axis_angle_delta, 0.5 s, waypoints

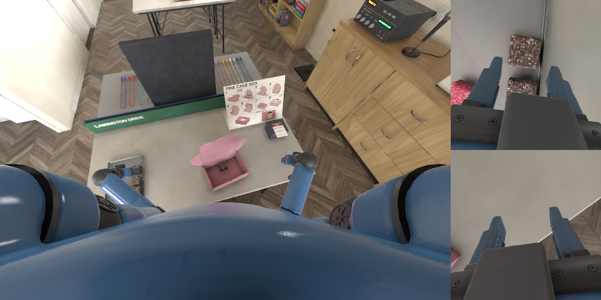R 415 -357 141, 36 -9 -93, -23 -97 0, 61. L 380 549 81, 44 7 -90, 16 -99 0, 61. Base. Head 0 63. Camera 93 0 919, 45 0 -89, 0 -100 0

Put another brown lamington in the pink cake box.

right position: 0.0 0.0 0.0
left position: 3.0 0.5 -4.7; rotation: 0.00 0.01 1.00 1.5
base: 0.0 0.0 0.0
